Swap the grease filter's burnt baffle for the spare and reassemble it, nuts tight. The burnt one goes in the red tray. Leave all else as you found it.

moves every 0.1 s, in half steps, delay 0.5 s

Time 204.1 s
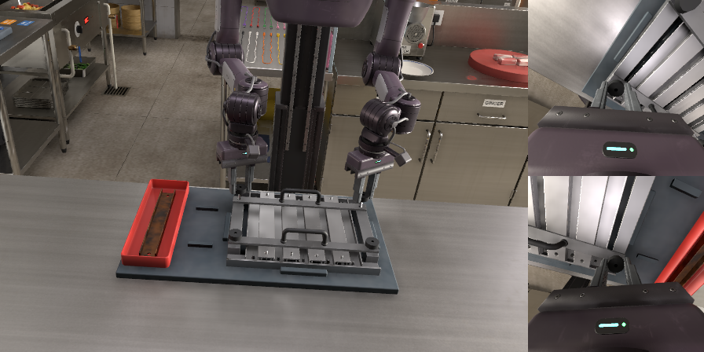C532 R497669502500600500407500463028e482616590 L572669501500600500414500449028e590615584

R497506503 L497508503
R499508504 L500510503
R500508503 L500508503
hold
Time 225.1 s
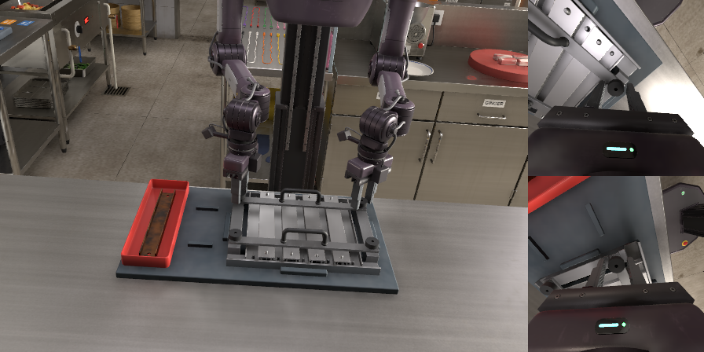C532 R497673502500600500521500598039e483616590 L572673501500600500572500569038e595616586

R500500503500384500500 L500498500498384499500
R499500502500384500500 L502498501498382499500
R499498502500384500500 L502498501500382500500
R502498501500382500500 L499498502499384502500
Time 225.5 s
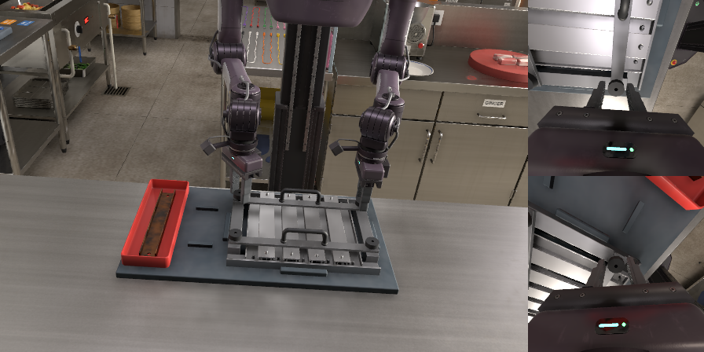C532 R497674502500600500436500577039e484616592 L572673501500600500491500600038e596616588

R502498501500382500500 L499500502500384500500e497500479
R500498503500384500500 L500500503500384500500
R500500503500384500500 L500498503500384500500
R500500503500384500500e505498465 L500498503500382500500
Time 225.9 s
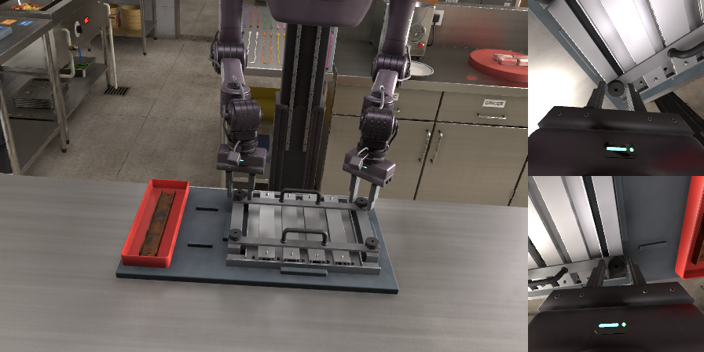C532 R497674502500600500401500510039e484616592 L572673501500600500424500564038e598616588

R500498500500384500500 L500498500500384500500
R500498500500384500500 L502500501500384500500
R500500503500384500500e501498483 L502498501500384500500
R502498504500382500500e501500493 L500498503500384500500e492498485
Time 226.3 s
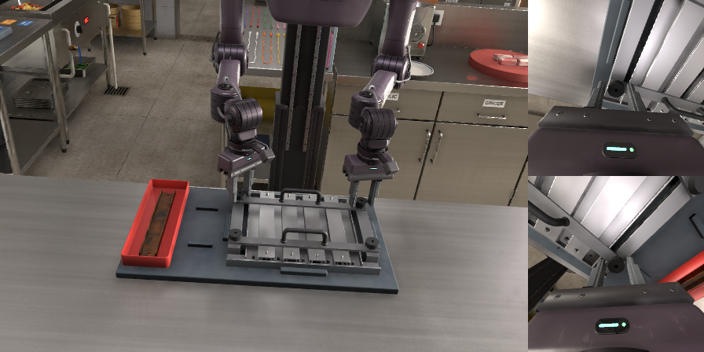C532 R497673502500600500439500421039e486616590 L572673501500600500405500470038e597616585

R502498504500382500500e501500496 L500498503500384500500e495498496
R500498503500384500500e500500497 L502500504500382500500e497500497
R500498503499384502500e497500497 L500498503500382500500e497500497
R502498501499382502500e497500497 L499498502500384500500e498500499
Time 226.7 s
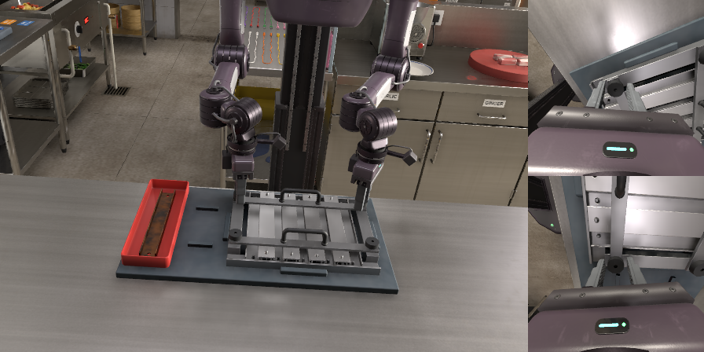C532 R497674502500600500523499403039e486615583 L572673501500600500465500406038e596615580

R500500500500382500500e498500496 L502498501500384500500e497500497
R500500503500384500500e499500492 L502498501500382500500e495500496
R500498503500392500500e499498489 L500498503500390500500
R499498502500432500500 L500498503500432500500e494500495
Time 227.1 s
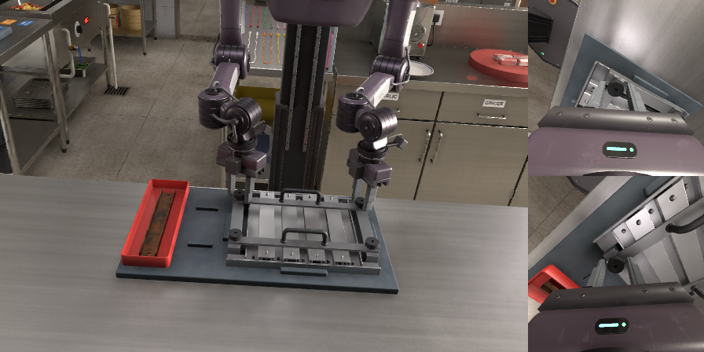C532 R497674503500600500591500458039e487615583 L572673501500600500551500414038e595615579

hold
hold
R503498503500500500500
R502498501500502500461 L500500503500502500462
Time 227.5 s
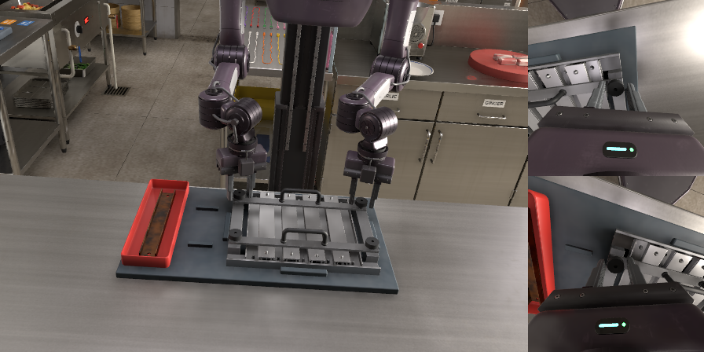C532 R497674503500600500590500544039e486615582 L572673501500600500599500486038e595615578

R502498501500508500500 L502500501500506500500
R500498503500520500500 L500498503500520500500
R500498503500558500500 L500498503498558499500
R500498503500596500500 L500500503498596499500
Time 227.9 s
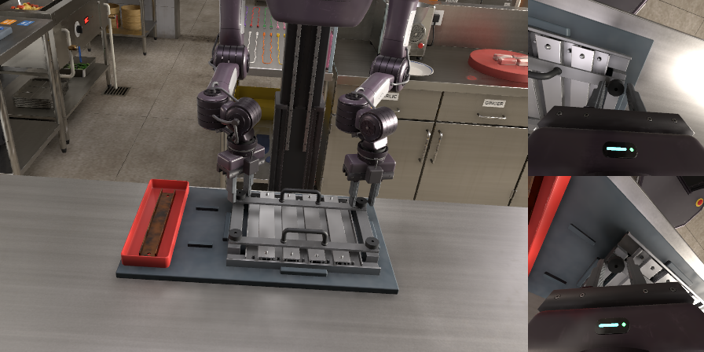C532 R497674502500600500572500569039e486615581 L572673501500600500599500516038e595615578

R500498503499614502500 L500500503500614500500
R500498503499618502500 L500500503500618500500
R502498504500618500500 L503500503500618500500
R503498503500618500500 L503500503500618500500
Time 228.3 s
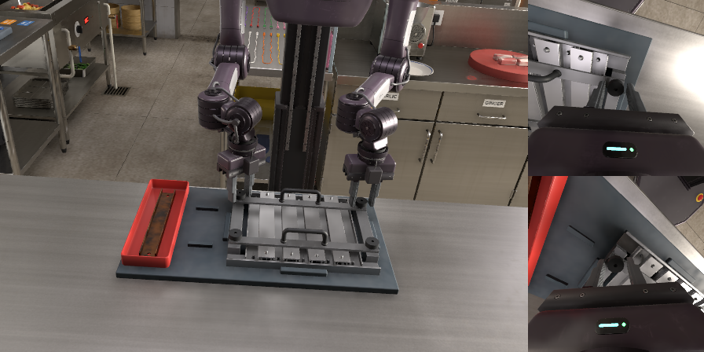C532 R497674502500600500577500564039e487615582 L572673501500600500600500509038e595615578

R503498503500618500500 L503500503500618500500
R503498503500616500500 L502500501500618500500
R503498503500616500500 L502500501500618500500
R503498503500618500500 L502500501500618500500
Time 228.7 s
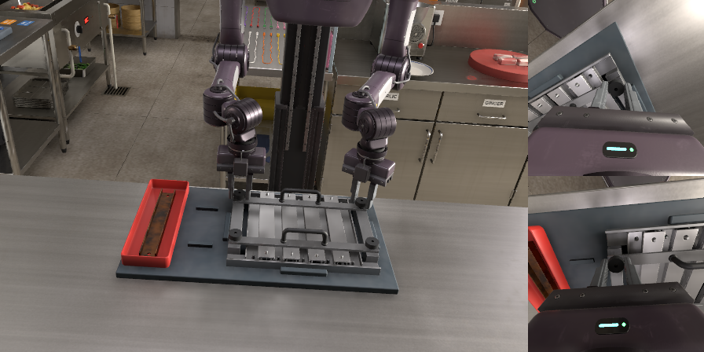C532 R497674502500600500600500499028e486615587 L572673501500600500582500443029e597615583

R503498503500618500500 L503500500500616500500
R503498503500618500500 L503500500500616500500
R504498501500618500500 L503500500498616499500
R503498500500616500500 L503500500498616499500
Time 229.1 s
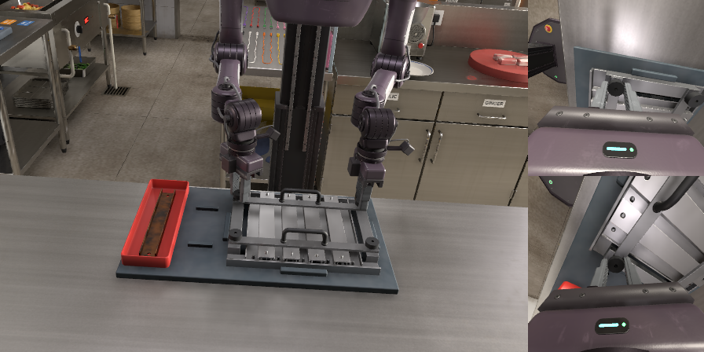C532 R497674502500600500562500421028e485616590 L572673501500600500507500400029e597616587

R503498500500616500500 L503500500498618499500
R503498500500618500500 L501500498498618499500
R503498500500618500500 L500500500498616499500
R503498500500618500500 L500500500498616499500
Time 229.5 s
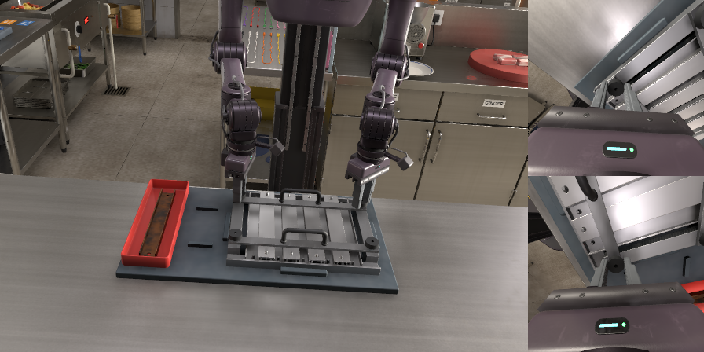C532 R497674503500600500466500406028e484616592 L572673501500600500419500441029e597616589

R503498500500618500500e503500474 L500500500498616499500
R501498498500618500500 L500500500498616499500
R500498500500618500500 L500500500498616499500
R500498500500616500500 L500500500498616499500e500498466
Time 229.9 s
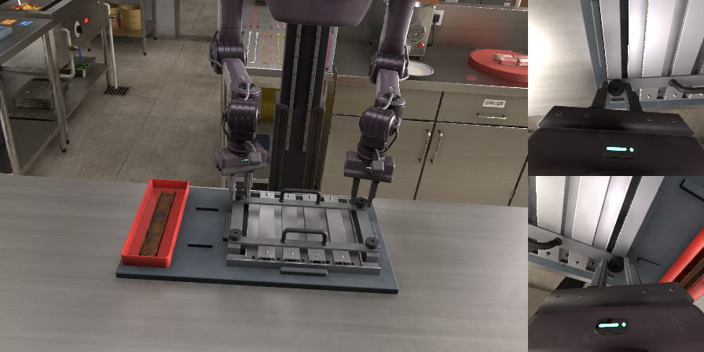C532 R497674503500600500410500457028e484616592 L572673501500600500401500516029e596616588

R500498500500618500500 L499500502498618499500
R500498500500618500500 L499500502498618499500e506498477
R500498500500616500500e507498485 L499500502498616499500e509500492
R500498500500616500500e503500497 L500500503497616500500e508500496
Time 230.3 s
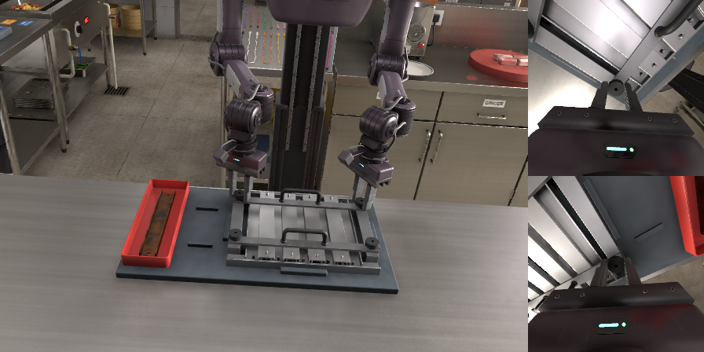C532 R497674503500600500416500554028e484616588 L572673501500600500461500592029e594615585

R500498500500618500500e501500496 L500500503499616502500e508500496
R499498502500618500500e501500496 L500500503500618500500e506500499
R499498502500618500500e501500496 L500500503500618500500e504500498
R500498503500618500500e502500494 L500500503500616500500e504500495
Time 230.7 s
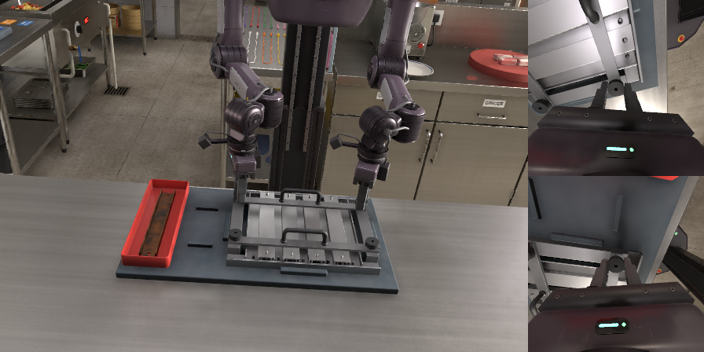C532 R497674503500600500489500599028e485615582 L572673501500600501548500588029e593615579

R500498503500618500500e501500496 L500500503500616500500e504500495
R500498503500608500500e502500494 L500500503500610500500e504500493
R500498503500566500500 L500500503500568500500
R500498503500524500500 L502500504500524500500
